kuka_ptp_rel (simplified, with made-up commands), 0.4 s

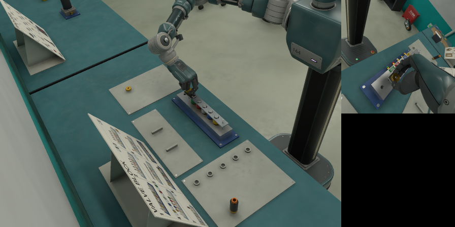R joints 104 64 -115 96 -48 75 89, 453 -239 893, 0 -1 -100, -36 93 0, 18, tips 14 29 124, 23 62 125, 6 61 125, -10 43 56, -22 41 51. Torso joints 628. Base. Camera 957 576 1733, -31 -63 -71, -84 54 -11

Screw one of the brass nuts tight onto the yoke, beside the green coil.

PTP_REL {A1 2.79, A2 8.96, A3 -1.72, A4 10.50, A5 -10.11, A6 -17.18, A7 29.98}
GRIP(2.6)
